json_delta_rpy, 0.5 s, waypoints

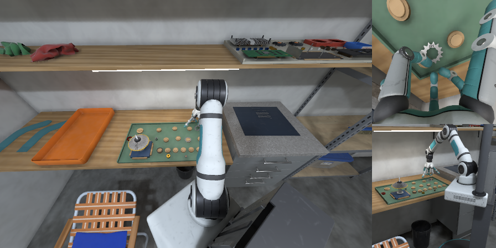R 527 -367 72, 0 1 -100, 89 -46 0, 22, tips 0 -19 133, 113 -36 129, 11 15 133, -11 15 133, -113 -37 129. Base. Camera 8 136 781, 57 -42 -71, -59 -81 0

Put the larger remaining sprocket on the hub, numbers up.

{"arm": {"position": {"x": 13.3, "y": -7.5, "z": -20.8}, "rotation": {"roll": 0.0, "pitch": 0.0, "yaw": -0.5}, "thumb": {"thumb_x": 0.0, "thumb_y": 0.1, "thumb_z": 0.1}, "index": {"index_x": -0.7, "index_y": 0.4, "index_z": 0.7}, "middle": {"middle_x": 0.1, "middle_y": 0.3, "middle_z": 0.2}, "ring": {"ring_x": -0.1, "ring_y": 0.3, "ring_z": 0.2}, "little": {"little_x": 0.1, "little_y": -0.1, "little_z": 0.1}}, "base": {"forward": 0.1, "left": 0.0, "turn_left": 0.0}}
